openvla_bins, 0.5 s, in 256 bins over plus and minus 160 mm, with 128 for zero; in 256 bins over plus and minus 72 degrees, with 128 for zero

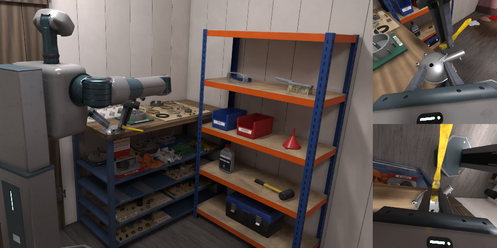R -386 8 1905, -31 95 4, -58 -16 -80, 21. L -488 3 1945, 73 62 29, 15 27 -95, 58. Base. Camera 1470, 4 -96 -28

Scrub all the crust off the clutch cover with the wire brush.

119 125 136 128 128 128 1 127 128 128 128 128 128 115 128 128 128
